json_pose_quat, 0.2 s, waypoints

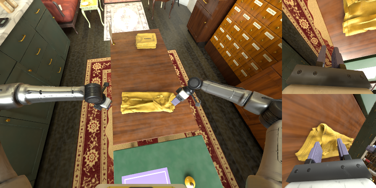R 461 -238 87, -36 51 -78, -57 55 61, 45. L 415 218 134, 0 0 -100, -36 -93 0, 20. Base. Head 0 64. Camera 222 0 695, 44 0 -90, 0 -100 0
{"right": {"position": [0.461, -0.238, 0.087], "rotation": [0.076, 0.352, -0.876, -0.320], "gripper": 0.045}, "left": {"position": [0.415, 0.218, 0.134], "rotation": [0.001, 0.983, -0.184, 0.001], "gripper": 0.020}, "base": [0.000, 0.000, 0.000], "head": [0.000, 1.118]}

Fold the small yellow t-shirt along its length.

{"right": {"position": [0.466, -0.248, 0.061], "rotation": [0.093, 0.240, -0.883, -0.393]}, "head": [-0.014, 1.114]}
